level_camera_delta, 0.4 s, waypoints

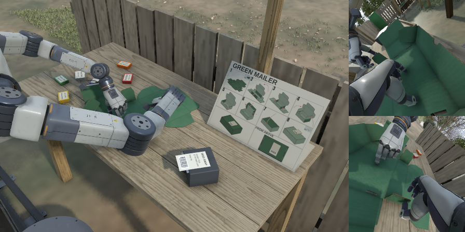R -71 902 1068, -3 100 7, -42 -7 91, 19, tips 17 23 107, 17 70 108, 6 43 74, -10 40 66, -21 39 60. L -270 939 1118, 2 100 0, -64 1 77, 53, tips 16 1 124, 16 -90 126, 6 -44 72, -10 -41 64, -21 -39 59. Base. Camera 956, 0 64 77, 100 1 0

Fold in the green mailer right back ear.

R500502500500500500491t501505499i501491500m500500500r500500500l500500500 L496525503501500502499t499498500i499497500m500500500r500500500l500500500
